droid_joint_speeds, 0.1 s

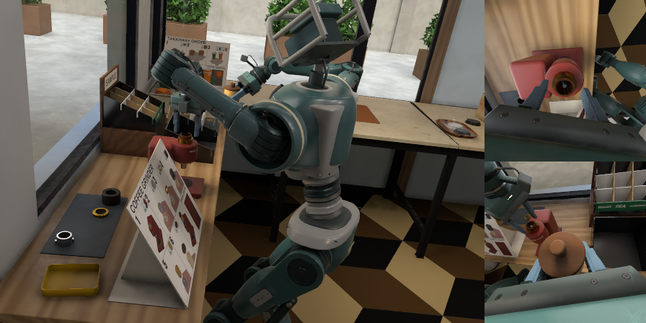R joints -15 96 23 129 103 -43 -6, 431 -244 306, 54 54 -64, 70 -71 0, 57. L joints 112 5 -112 82 -64 75 170, 461 -30 227, 0 -1 -100, -98 -19 0, 64. Torso joints 366. Base. Camera -373 1207 794, 40 -82 -41, -87 -48 11

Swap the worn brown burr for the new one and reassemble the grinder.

[0.00, 0.00, 0.00, -0.01, 0.01, 0.00, -0.01, 0.62, -0.05, -0.01, -0.04, 0.00, -0.03, -0.05, 0.00, 0.42, 0.000, 0.000, 0.000, 0.00]
